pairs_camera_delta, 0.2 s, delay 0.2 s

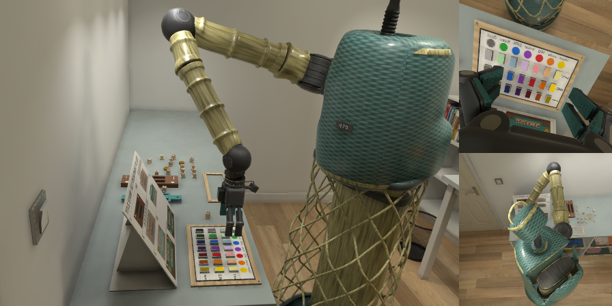R 2 232 1212, -9 93 37, 15 38 -91, 112. Base. Camera 799, 9 -92 -37

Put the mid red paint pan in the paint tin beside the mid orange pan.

position x=+6 y=-6 z=-2 rotation rx=+0.1 ry=+0.1 rz=-0.1 | base forward=+0 left=+0 turn_left=+0.0
